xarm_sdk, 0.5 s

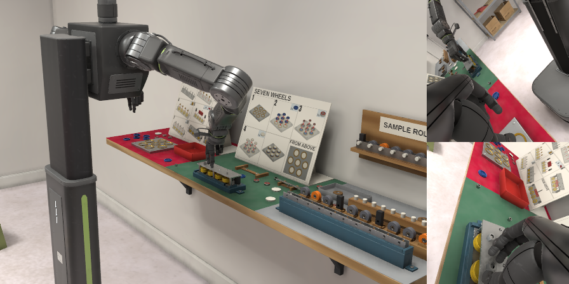R 342 -178 75, -2 -2 -100, 46 89 -3, 18, tips 13 24 104, 20 55 105, 5 54 105, -8 34 54, -18 33 48. L 313 357 181, 0 0 -100, 14 99 0, 18, tips 13 -18 104, 13 -61 106, 6 -37 62, -8 -34 55, -18 -33 50. Base. Camera -704 -1614 640, 57 78 -27, 81 -59 1
right.set_servo_cartesian([342.0, -177.7, 75.0, -178.5, -0.5, 152.7])
right.set_gripper_position(193)
right.move_thumb(12.9, 23.7, 104.1)
right.move_index(20.1, 54.9, 105.1)
right.move_middle(5.1, 54.3, 105.2)
right.move_ring(-8.2, 33.9, 54.3)
right.move_little(-18.4, 33.4, 48.4)
left.set_servo_cartesian([312.9, 356.7, 180.5, 179.9, -0.1, 171.8])
left.set_gripper_position(191)
left.move_thumb(12.7, -18.1, 104.3)
left.move_index(12.6, -60.8, 105.6)
left.move_middle(5.6, -36.8, 62.2)
left.move_ring(-8.1, -33.7, 55.2)
left.move_little(-17.6, -32.9, 50.2)
base.move(0.0, 0.0, 0.0)

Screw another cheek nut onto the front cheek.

right.set_servo_cartesian([346.2, -177.8, 78.2, -180.0, -0.1, 216.6])
right.set_gripper_position(190)
right.move_thumb(12.9, 23.8, 104.1)
right.move_index(19.8, 55.0, 105.2)
right.move_middle(5.1, 54.8, 105.2)
right.move_ring(-8.2, 34.3, 54.7)
right.move_little(-17.9, 33.4, 49.4)
left.set_servo_cartesian([312.8, 356.8, 180.5, 179.8, -0.1, 171.8])
left.set_gripper_position(188)
left.move_thumb(12.9, -17.9, 104.6)
left.move_index(12.5, -60.5, 105.4)
left.move_middle(5.6, -36.8, 62.4)
left.move_ring(-8.1, -33.9, 54.4)
left.move_little(-17.4, -32.9, 50.4)
base.move(0.0, 0.1, 0.0)
